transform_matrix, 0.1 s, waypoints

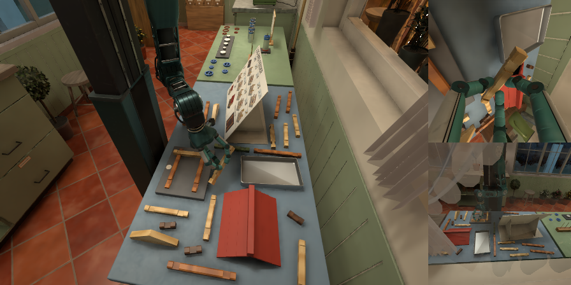R 249 -150 102, 57 -24 -79, 58 -56 59, 21, tips 0 -21 152, 16 9 152, -15 9 152. Base. Camera 317 -601 666, -14 69 -71, 99 17 -3
matrix: 0.581 0.582 0.569 0.249 0.793 -0.560 -0.238 -0.150 0.180 0.590 -0.787 0.102; gripper: 0.021; thumb: 0.000 -0.021 0.152; index: 0.016 0.009 0.152; middle: -0.015 0.009 0.152
base: 0.000 0.000 0.000

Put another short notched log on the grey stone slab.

matrix: 0.161 0.791 0.591 0.242 0.987 -0.110 -0.121 -0.156 -0.031 0.602 -0.798 0.100; gripper: 0.007; thumb: 0.000 -0.015 0.150; index: 0.014 0.006 0.151; middle: -0.016 0.006 0.151
